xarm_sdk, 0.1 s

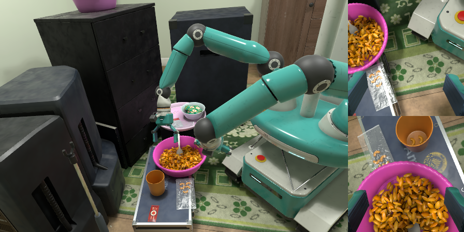R 526 -368 307, 29 38 -88, 56 -81 -16, 96. L 459 -110 399, -47 -38 -79, -52 85 -10, 96. Camera 898 370 955, -43 -73 -53, -83 55 -9
right.set_servo_cartesian([525.7, -367.6, 306.9, -169.4, -26.5, 29.7])
right.set_gripper_position(850)
left.set_servo_cartesian([459.4, -110.3, 399.3, -172.6, -36.8, -153.0])
left.set_gripper_position(850)

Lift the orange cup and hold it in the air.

right.set_servo_cartesian([568.9, -343.9, 282.5, -173.0, -33.7, 36.5])
left.set_servo_cartesian([468.1, -126.3, 393.0, -169.4, -44.9, -150.0])
